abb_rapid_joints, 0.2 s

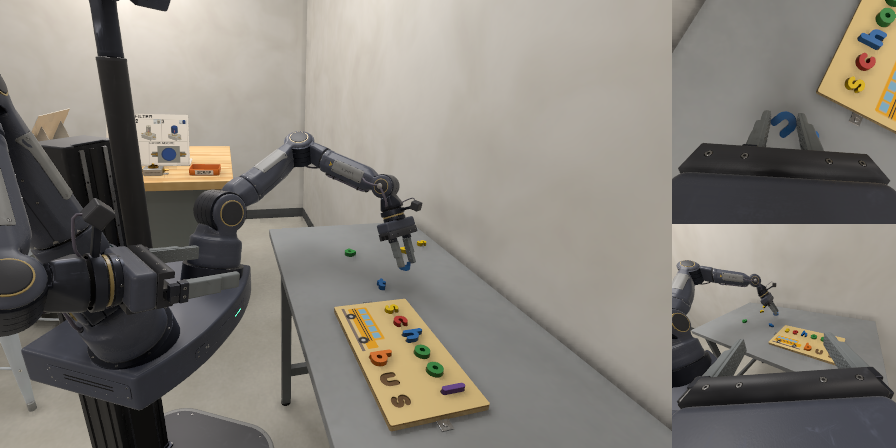R joints 25 -16 -22 131 56 86 50, 295 -224 293, 51 84 -18, 86 -52 4, 110. L joints 60 49 65 88 128 -51 -27, 567 329 81, 39 -30 -87, -61 -79 0, 36. Torso joints 505. Base. Camera 581 -654 558, -21 91 -36, 97 24 5
T_ROB_R: MoveAbsJ [24.9,-16.1,-22.3,130.5,55.6,85.5,50.0], vmax, fine, tool0;
T_ROB_R: g_MoveTo 110.0;
T_ROB_L: MoveAbsJ [60.2,48.6,65.4,88.4,127.5,-50.6,-26.7], vmax, fine, tool0;
T_ROB_L: g_MoveTo 36.1;
Set_torso [505.4];
Set_base [0.0,0.0,0.0];

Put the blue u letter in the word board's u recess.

T_ROB_L: MoveAbsJ [55.4,51.0,65.9,88.8,127.1,-52.7,-30.0], vmax, fine, tool0;
T_ROB_L: g_MoveTo 26.2;
Set_base [0.1,-0.1,0.0];
